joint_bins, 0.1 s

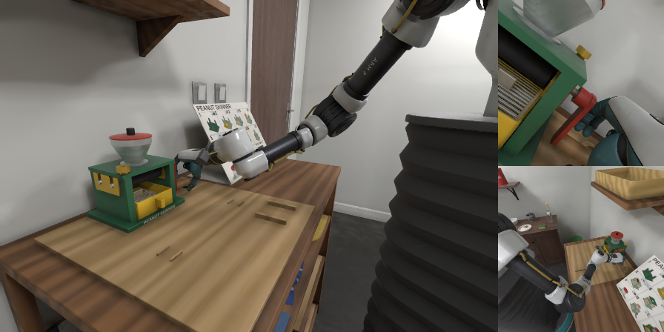R joints -14 41 83 -28 -51 94, 370 -615 47, 21 -37 -90, 45 -79 43, 45, tips 15 17 124, 24 77 125, 7 77 125, -10 40 64, -21 38 58. Torso joints 448. Base. Camera 572 45 303, -53 -79 -29, -83 55 2

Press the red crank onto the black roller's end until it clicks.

123 131 135 128 124 132 120 128 128 128 128 128 128 128 128 128 128 128 128 128 128 128 128 128 128 128
